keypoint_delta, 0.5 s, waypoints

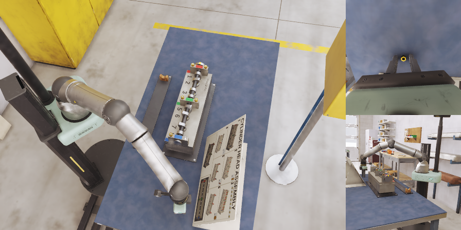R -62 1339 335, 0 100 0, 4 0 100, 31. Base. Camera 1347, -6 86 51, 100 7 0

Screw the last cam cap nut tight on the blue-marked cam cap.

R500487501503501532498500470 B500500500
